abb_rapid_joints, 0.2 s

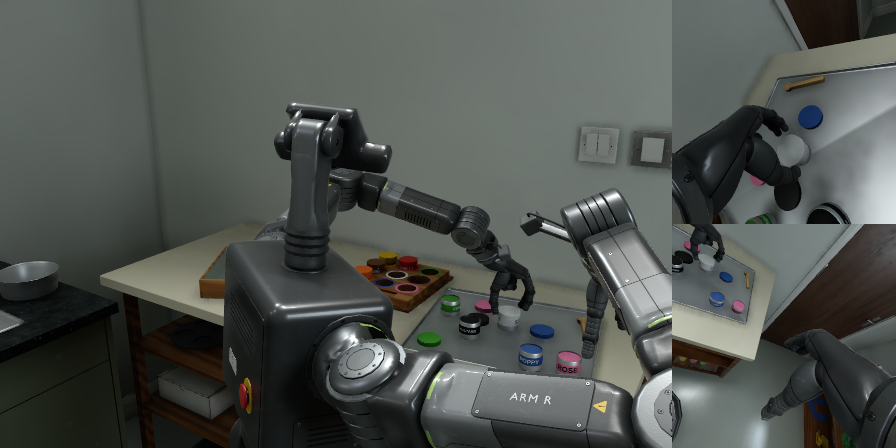R joints 120 60 -82 124 -90 81 -134, 416 -187 231, 0 0 -100, 94 34 0, 96, tips 15 -12 123, 21 106 124, 4 106 125, -13 107 122, -28 104 102. L joints 118 48 -122 96 72 -49 55, 590 260 56, 0 1 -100, -100 3 0, 59, tips 15 -10 124, 23 -84 125, 6 -83 125, -10 -41 66, -21 -39 59. Torso joints 236. Base. Camera -221 -781 646, 34 89 -29, 93 -36 -1
T_ROB_R: MoveAbsJ [119.7,60.1,-81.7,123.6,-89.9,81.3,-133.5], vmax, fine, tool0;
T_ROB_R: g_MoveTo 96.0;
T_ROB_R: Set_thumb [14.9,-12.1,123.1];
T_ROB_R: Set_index [21.1,105.7,124.2];
T_ROB_R: Set_middle [3.9,106.3,125.3];
T_ROB_R: Set_ring [-12.5,106.7,121.6];
T_ROB_R: Set_little [-28.1,104.4,102.2];
T_ROB_L: MoveAbsJ [117.6,48.4,-121.8,96.1,72.3,-48.8,55.2], vmax, fine, tool0;
T_ROB_L: g_MoveTo 58.8;
T_ROB_L: Set_thumb [15.0,-9.7,124.4];
T_ROB_L: Set_index [23.5,-83.5,125.2];
T_ROB_L: Set_middle [6.5,-83.4,125.3];
T_ROB_L: Set_ring [-9.6,-40.6,65.6];
T_ROB_L: Set_little [-21.0,-39.2,59.5];
Set_torso [236.4];
Set_base [0.0,0.0,0.0];

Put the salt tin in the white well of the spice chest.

T_ROB_L: MoveAbsJ [116.5,48.4,-121.9,96.1,71.0,-48.0,56.1], vmax, fine, tool0;
T_ROB_L: g_MoveTo 52.8;
T_ROB_L: Set_thumb [15.0,-13.7,124.4];
T_ROB_L: Set_index [23.5,-79.5,125.2];
T_ROB_L: Set_middle [6.5,-79.4,125.3];
T_ROB_L: Set_ring [-9.6,-40.5,65.0];
T_ROB_L: Set_little [-21.7,-39.3,59.1];
Set_base [-0.2,0.0,0.0];
